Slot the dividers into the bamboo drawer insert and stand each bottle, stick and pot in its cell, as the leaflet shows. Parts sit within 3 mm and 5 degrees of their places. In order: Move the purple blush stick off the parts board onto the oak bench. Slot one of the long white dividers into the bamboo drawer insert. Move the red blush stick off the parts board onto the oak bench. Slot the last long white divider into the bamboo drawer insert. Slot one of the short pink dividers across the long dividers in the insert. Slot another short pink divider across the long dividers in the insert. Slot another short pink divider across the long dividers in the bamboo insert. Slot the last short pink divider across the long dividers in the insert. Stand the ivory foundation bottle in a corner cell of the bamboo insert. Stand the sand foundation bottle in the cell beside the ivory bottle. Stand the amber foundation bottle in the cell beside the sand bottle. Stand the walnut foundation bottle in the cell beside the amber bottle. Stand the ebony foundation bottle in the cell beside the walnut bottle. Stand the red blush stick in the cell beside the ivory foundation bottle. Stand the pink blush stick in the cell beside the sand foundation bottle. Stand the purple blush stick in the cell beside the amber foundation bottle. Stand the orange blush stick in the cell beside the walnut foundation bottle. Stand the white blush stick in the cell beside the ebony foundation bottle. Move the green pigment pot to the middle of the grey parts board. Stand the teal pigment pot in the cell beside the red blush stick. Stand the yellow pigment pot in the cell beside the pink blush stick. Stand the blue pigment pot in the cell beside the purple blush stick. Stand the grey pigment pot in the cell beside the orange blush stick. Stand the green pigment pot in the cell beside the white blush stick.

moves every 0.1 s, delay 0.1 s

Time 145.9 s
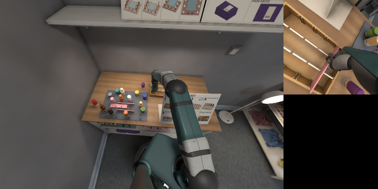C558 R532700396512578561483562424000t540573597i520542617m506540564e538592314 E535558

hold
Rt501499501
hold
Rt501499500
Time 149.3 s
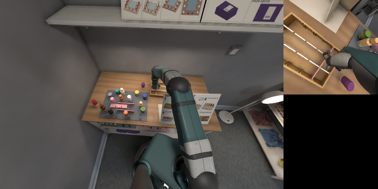C558 R531690396512578561483562424000t553571594i520542617m506540564e538585312 E535558

hold
R499488499
R496477497500502500500
R486471488500509500500
R474473479500516501500
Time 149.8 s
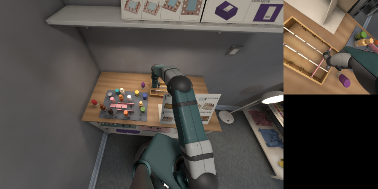C558 R530683395514578561481562424000t553571594i520542617m506540564e537582311 E535558

R464484473499521501500
R458496469499525501500
R456502468499526501500
R457503467499526501500
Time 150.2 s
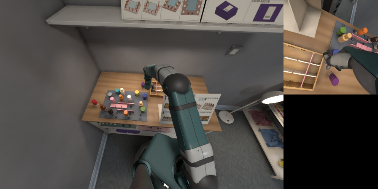C558 R514678382532579553456562435000t553571594i520542617m506540564e530572304 E535558

R457502467499527500500
R457502467498527500500
R457503468499527500500
R458503468499527500500
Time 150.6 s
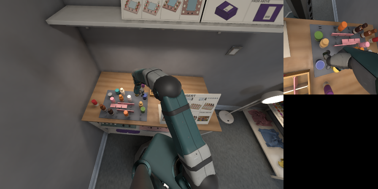C558 R496679367549580535433560456000t553571594i520542617m506540564e520570299 E535558

R458502467499527500500
R458502468499527500500
R458502468500527500500
R459502468500527500500
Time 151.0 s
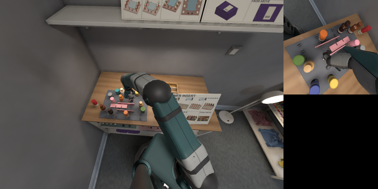C558 R478680352559580511421560486000t553571594i520542617m506540564e511570294 E535558

R460503469500527500500
R463504472500526500500
R477510482500517500500
R492514493
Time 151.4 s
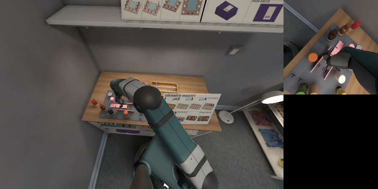C558 R461682339559580488422560516000t553571594i520542617m506540564e502572289 E535558

R499512499500501500500
R500506500
hold
hold
